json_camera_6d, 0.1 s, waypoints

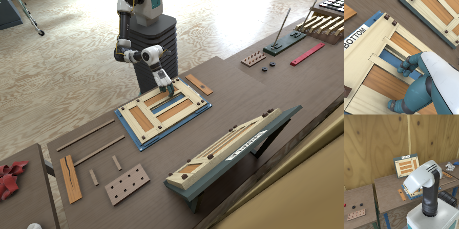R -27 -137 988, 8 60 79, 57 63 -53, 58, tips 15 7 125, 24 80 126, 6 80 126, -10 42 57, -22 41 52. Base. Camera 1560, -6 -61 -79
{"arm": {"position": [-0.027, -0.137, 0.988], "rotation": [0.820, -0.494, 0.291, 0.567, 0.627, -0.534], "gripper": 0.058, "thumb": [0.015, 0.007, 0.125], "index": [0.024, 0.080, 0.126], "middle": [0.006, 0.080, 0.126], "ring": [-0.010, 0.042, 0.057], "little": [-0.022, 0.041, 0.052]}, "base": [0.000, 0.000, 0.000]}

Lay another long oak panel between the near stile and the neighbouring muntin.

{"arm": {"position": [-0.027, -0.137, 0.989], "rotation": [0.823, -0.489, 0.290, 0.562, 0.626, -0.540], "gripper": 0.056, "thumb": [0.015, 0.012, 0.125], "index": [0.024, 0.082, 0.126], "middle": [0.006, 0.083, 0.126], "ring": [-0.010, 0.041, 0.060], "little": [-0.021, 0.039, 0.058]}, "base": [0.000, 0.000, 0.000]}
